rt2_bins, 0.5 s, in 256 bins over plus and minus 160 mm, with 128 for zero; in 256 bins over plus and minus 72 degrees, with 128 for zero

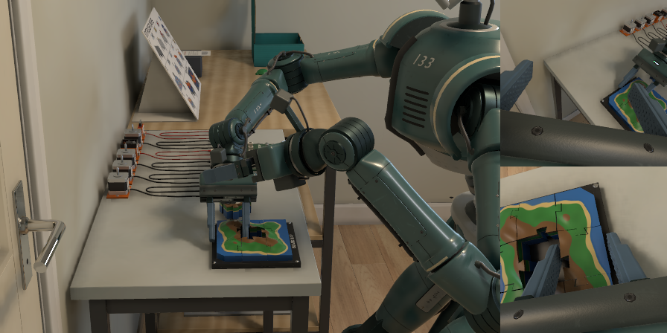R 459 17 27, 1 67 -74, 100 -1 0, 52. L 448 237 246, 70 -60 -40, -68 -73 -10, 110. Base. Camera 481 1353 673, -4 -93 -35, -100 5 0

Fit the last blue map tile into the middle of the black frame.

0 126 115 153 126 128 132 99 128 128 128 128 128 128 0 128 128 128
